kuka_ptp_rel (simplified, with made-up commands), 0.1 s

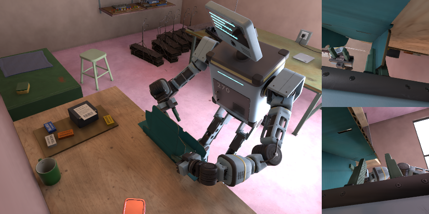R joints 59 20 -22 107 78 -93 141, 479 -65 969, 0 78 -62, -100 1 1, 44. L joints 81 26 -47 60 114 -73 103, 623 97 943, 0 -92 -40, 100 -1 2, 2. Torso joints 431. Base. Camera 1120 537 1772, -51 -58 -63, -78 63 5

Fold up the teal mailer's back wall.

R: PTP_REL {A1 -0.55, A2 2.00, A3 0.87, A4 2.48, A5 0.81, A6 -1.52, A7 1.33}
R: GRIP(49.7)
L: GRIP(0.0)
